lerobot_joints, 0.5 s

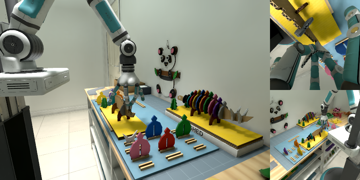R joints -1 24 124 -1 32 76, 489 6 153, 0 -1 -100, 29 -96 1, 2, tips 0 -9 146, 90 -29 145, 5 7 147, -6 7 146, -89 -29 145. Torso joints 750. Base. Camera 435 -670 371, 12 97 -22, 99 -13 -1
{"j1.pos": -1.1, "j2.pos": 23.5, "j3.pos": 124.1, "j4.pos": -1.4, "j5.pos": 32.1, "j6.pos": 75.6, "grip.pos": 1, "thumb_x.pos": 0.0, "thumb_y.pos": -8.8, "thumb_z.pos": 145.7, "index_x.pos": 89.6, "index_y.pos": -29.4, "index_z.pos": 144.6, "middle_x.pos": 5.5, "middle_y.pos": 7.0, "middle_z.pos": 146.8, "ring_x.pos": -6.1, "ring_y.pos": 7.3, "ring_z.pos": 146.0, "little_x.pos": -89.3, "little_y.pos": -29.1, "little_z.pos": 145.3, "t1.pos": 750.0, "forward.pos": 0.0, "left.pos": 0.0, "turn_left.pos": 0.0}

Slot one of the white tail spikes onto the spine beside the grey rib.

{"j1.pos": -1.3, "j2.pos": 24.5, "j3.pos": 122.8, "j4.pos": -2.3, "j5.pos": 33.7, "j6.pos": 76.6, "grip.pos": 5, "thumb_x.pos": 0.0, "thumb_y.pos": 10.2, "thumb_z.pos": 132.7, "index_x.pos": 89.3, "index_y.pos": -29.4, "index_z.pos": 144.8, "middle_x.pos": -9.5, "middle_y.pos": -12.0, "middle_z.pos": 129.8, "ring_x.pos": 6.3, "ring_y.pos": -9.1, "ring_z.pos": 132.1, "little_x.pos": -89.1, "little_y.pos": -29.2, "little_z.pos": 145.4, "t1.pos": 750.0, "forward.pos": 0.1, "left.pos": 0.0, "turn_left.pos": 0.0}
